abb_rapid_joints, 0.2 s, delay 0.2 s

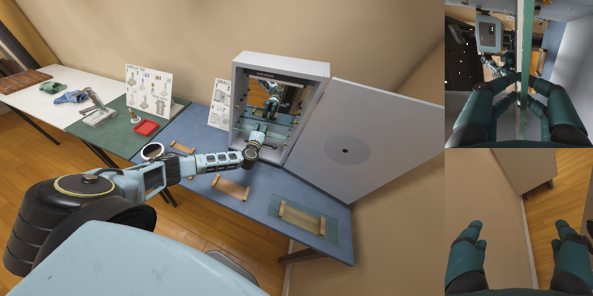R joints -10 5 -34 34 18 -87 -51, -76 -239 616, -89 -22 -40, -1 89 -46, 112, tips 19 -66 131, 19 66 131, -19 66 131, -19 -66 131. L joints 40 24 -64 77 134 51 -77, 689 144 993, 99 9 -8, -7 -10 -99, 0, tips 19 8 128, 19 -8 130, -19 -8 130, -19 7 129. Torso joints 782. Base. Camera 121 39 1478, 56 33 -76, 50 -87 0
T_ROB_R: MoveAbsJ [-9.8,5.4,-34.2,33.7,18.4,-87.2,-51.1], vmax, fine, tool0;
T_ROB_R: g_MoveTo 111.7;
T_ROB_R: Set_thumb [18.6,-65.9,131.2];
T_ROB_R: Set_index [18.6,65.7,131.2];
T_ROB_R: Set_middle [-18.6,65.7,131.2];
T_ROB_R: Set_ring [-18.6,-65.7,131.2];
T_ROB_L: MoveAbsJ [39.6,23.6,-63.5,76.8,134.0,50.6,-76.8], vmax, fine, tool0;
T_ROB_L: g_MoveTo 0.0;
T_ROB_L: Set_thumb [18.6,7.9,128.2];
T_ROB_L: Set_index [18.6,-7.5,130.3];
T_ROB_L: Set_middle [-18.6,-7.9,130.3];
T_ROB_L: Set_ring [-18.6,7.3,129.3];
Set_torso [781.6];
Set_base [0.0,0.0,0.0];

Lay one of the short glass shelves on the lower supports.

T_ROB_R: MoveAbsJ [-9.7,5.4,-34.2,33.6,18.4,-87.1,-51.1], vmax, fine, tool0;
T_ROB_L: MoveAbsJ [39.4,21.9,-65.2,72.2,130.5,50.4,-76.5], vmax, fine, tool0;
T_ROB_L: Set_thumb [18.6,-14.3,116.1];
T_ROB_L: Set_index [18.6,31.4,95.3];
T_ROB_L: Set_middle [-18.6,32.1,95.3];
T_ROB_L: Set_ring [-18.6,-27.7,103.3];
